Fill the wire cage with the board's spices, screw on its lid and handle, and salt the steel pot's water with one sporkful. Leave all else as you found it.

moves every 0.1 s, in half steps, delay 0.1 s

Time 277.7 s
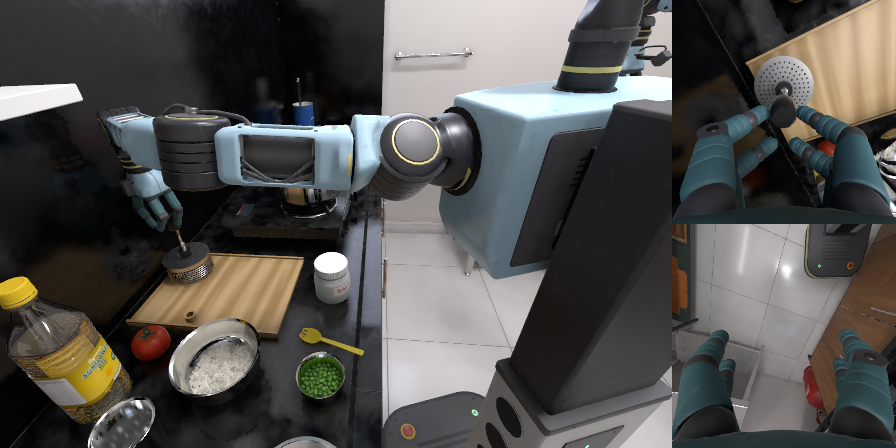C533 R660550449500600500402500478112t519434631i519566631m481566631r481434631e691501379 L393591403500600501585501448028t519521630i519476631m481484626r481515626e450533351

Lt500503501i500499500m500491504r500510504
L502494496t500508501i500493500m500487503r500513503
L505474496497502500500t500519500i500481500m500478501r500522501
L515454496t500523500i500477500m500476501r500524501
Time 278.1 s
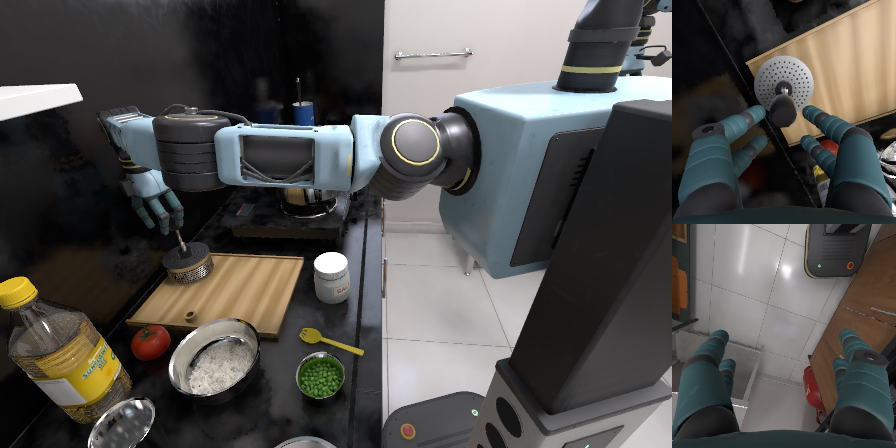C533 R660550449500600500402500478112t519434631i519566631m481566631r481434631e691501379 L393590403500600501585501448042t519529631i519471631m481470631r481530631e450533351

L548446501
L584452505
L610460508
L622464506
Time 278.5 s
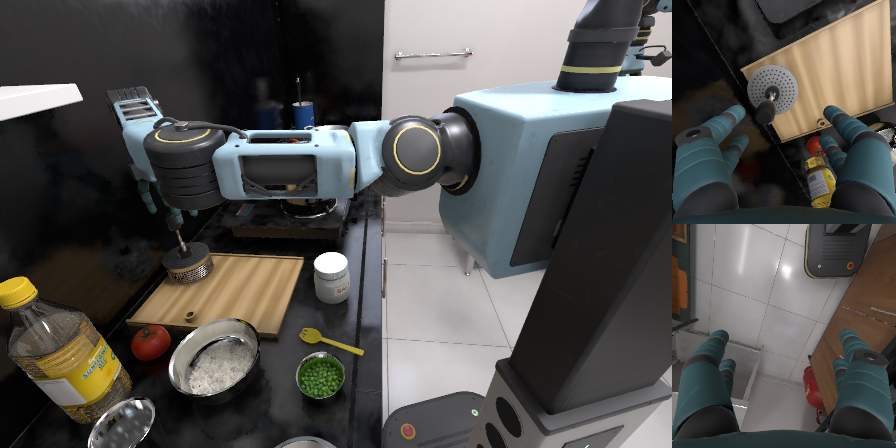C533 R660550449500600500402500478112t519434631i519566631m481566631r481434631e691501379 L403581404500600500585500447082t519549631i519451631m481450631r481550631e450535345

L619460506
L611454505m500501500r500499500
L588454504
L563460501
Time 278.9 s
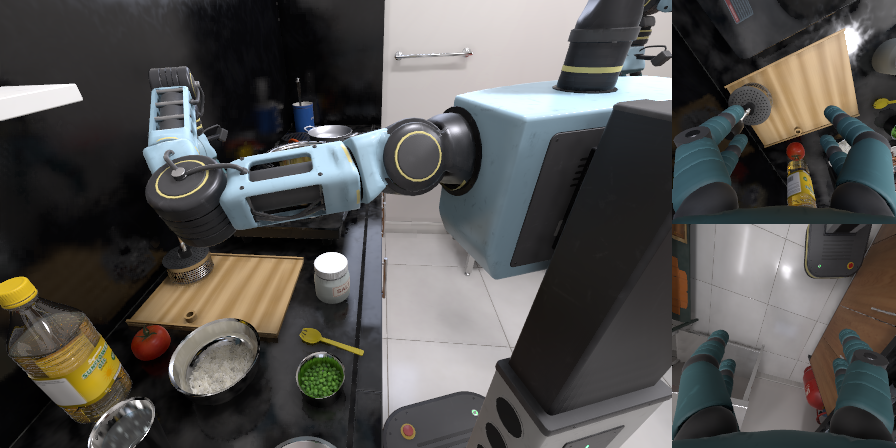C533 R660550449500600500402500478112t519434631i519566631m481566631r481434631e691501379 L424574405499600501585501447083t519550631i519450631m481449631r481551631e451546339

L534476499
hold
hold
hold
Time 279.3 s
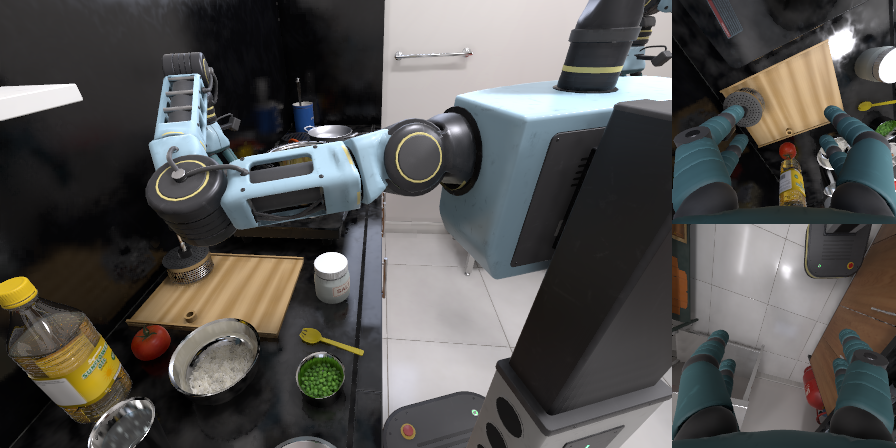C533 R660550449500600500402500478112t519434631i519566631m481566631r481434631e691501379 L430570406500600500585500447083t519550631i519450631m481450631r481550631e451546339

hold
hold
R492504499499498506500
R471514502498492517500e506508511
R441528504495482534500e508516521
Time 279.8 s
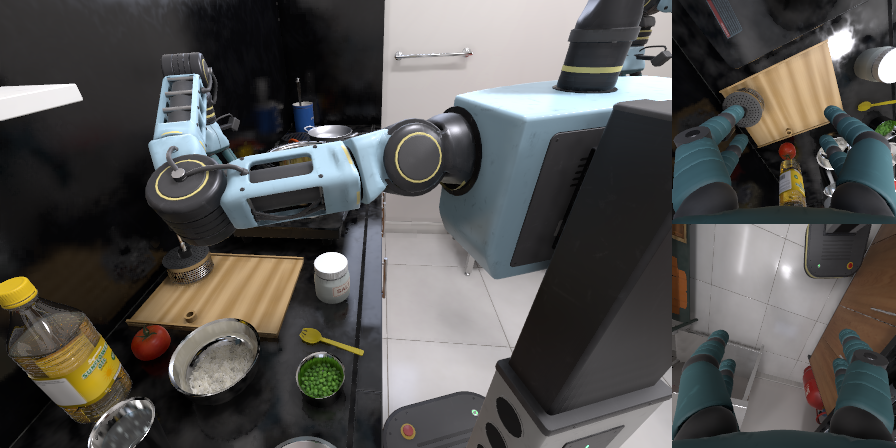C533 R660551449499600500402499478112t519434631i519566631m481566631r481434631e691501379 L430570406500600500585500447083t519550631i519450631m481450631r481550631e451545339

R409538505494474552500e514526532
R378540506493472570500e520542540
R352532506494472589500e523556548
R336516508495478606500e525572551
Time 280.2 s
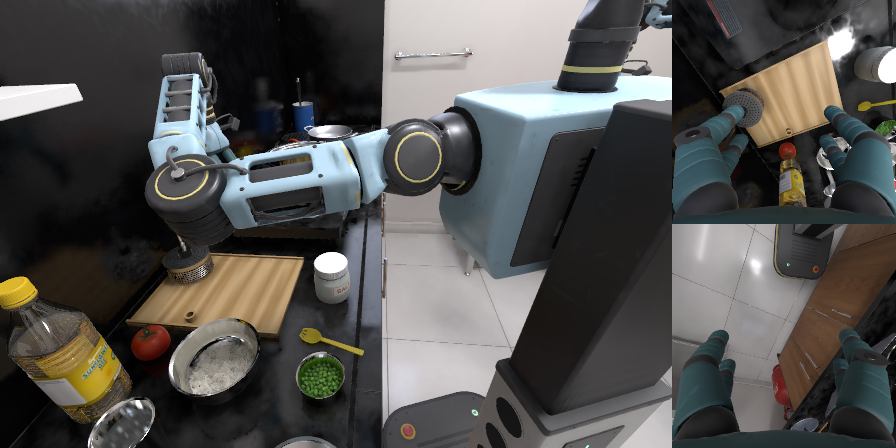C533 R644557450472596493411471466112t519434631i519566631m481566631r481434631e693505385 L430570406500600500585500447083t519550631i519450631m481450631r481550631e451545339

R333490517498492621500e525586551
R346468535497512630500e525602546
R377454562491536632500e521618539
R421462594480560624500e516630528
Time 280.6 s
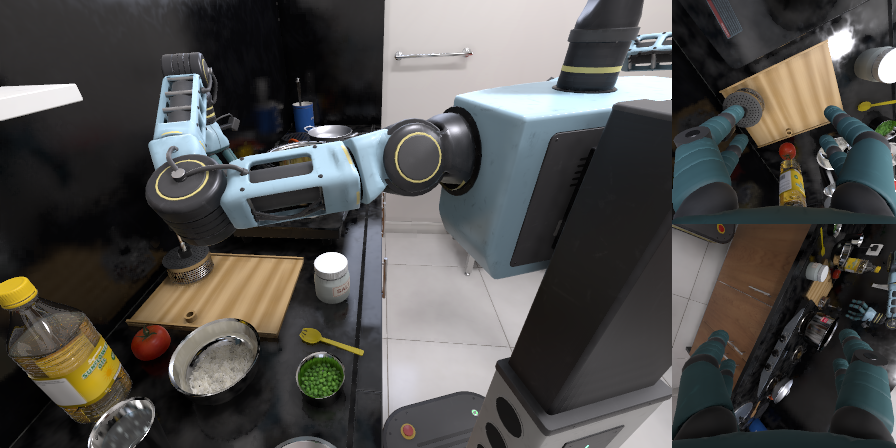C533 R612556453417554487454420462112t519434631i519566631m481566631r481434631e697519394 L430570406500600500585500447083t519550631i519450631m481450631r481550631e451546339

R470494624466584608500
R518554641445600586500e503644490
R548630631424604562500e492650473
R561702595401596539500e484646452
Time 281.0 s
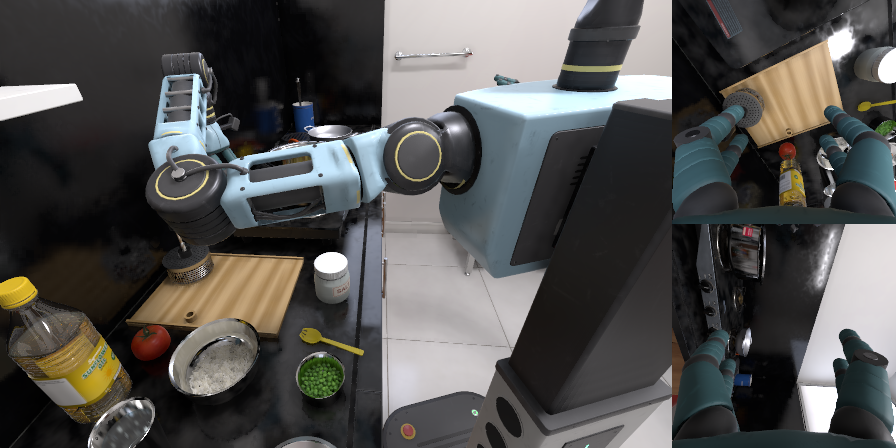C533 R603552474404489527508401488112t519434631i519566631m481566631r481434631e699543398 L430570406500600500585500447083t519550631i519450631m481450631r481550631e451546339

R549734543389574525500e476632441
R524718495387548522500e470614440
R491676457394522525500e465598444
R457630429403500530500e462586446
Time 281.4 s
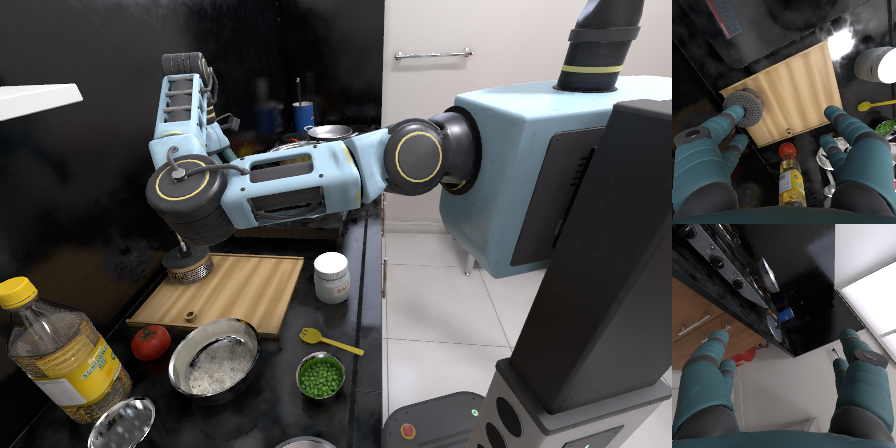C533 R612590487431506572534415540112t519434631i519566631m481566631r481434631e696566389 L430570406500600500585500447083t519550631i519450631m481450631r481550631e451546339

R432588406414482539500e459578448
R422550399428474544500e460566453
R421514397441468549500e463552460
R427484405455466551500e464542465
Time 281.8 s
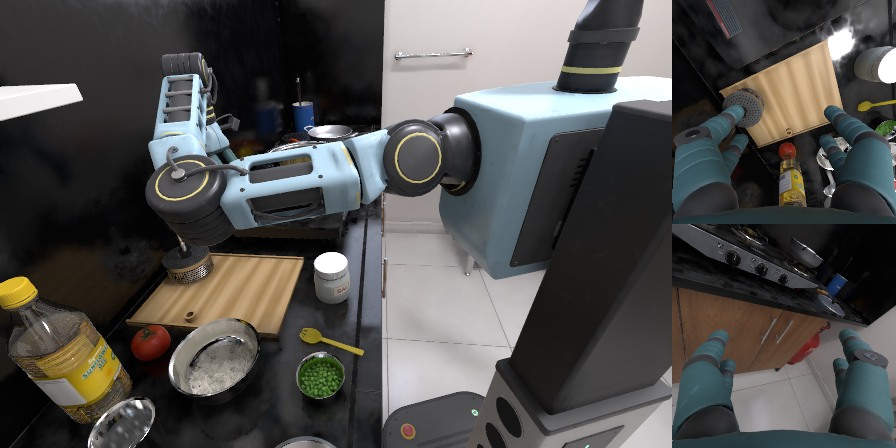C533 R601610472423528557544458579112t519434631i519566631m481566631r481434631e689581380 L430570406500600500585500447083t519550631i519450631m481450631r481550631e451546339

R438462417468468551500e467536470
R453452433477472547500e471530474
R467454450485478541500e474524479
R481462464491484532500
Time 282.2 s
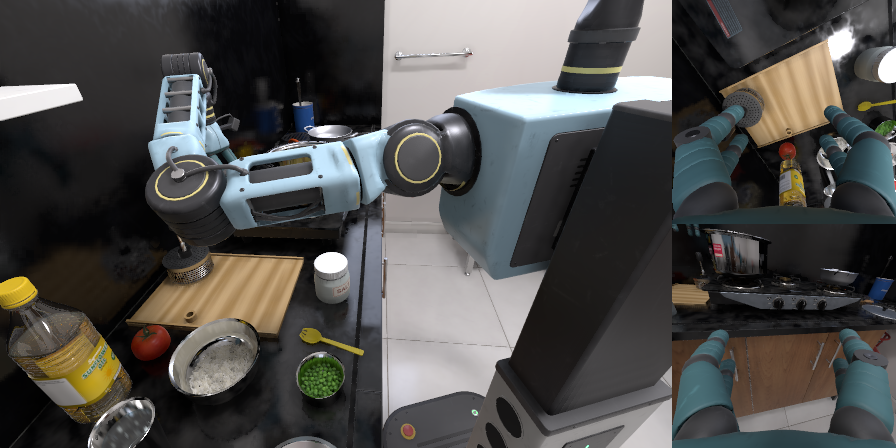C533 R589604455407513535534491594112t519434631i519566631m481566631r481434631e683587373 L429570406500600500585500447083t519550631i519450631m481450631r481550631e451546339

R490474477494490519500
hold
R501496494500498503500
R502498499
